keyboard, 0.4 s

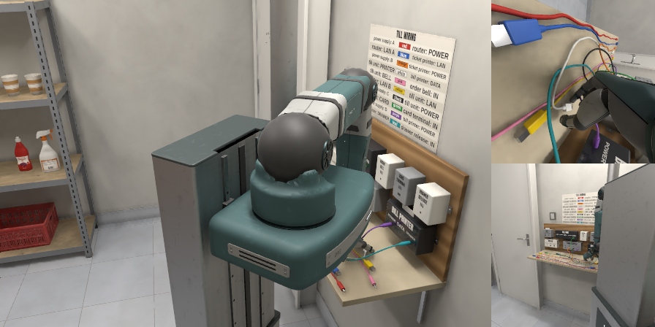R 343 765 1031, 73 67 13, -38 24 90, 20, tips 15 22 124, 15 71 126, 7 43 74. Base. Camera 1664, -1 41 91, 100 3 0

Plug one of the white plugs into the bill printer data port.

> x9 thumb 0 7 0 index 0 -6 0
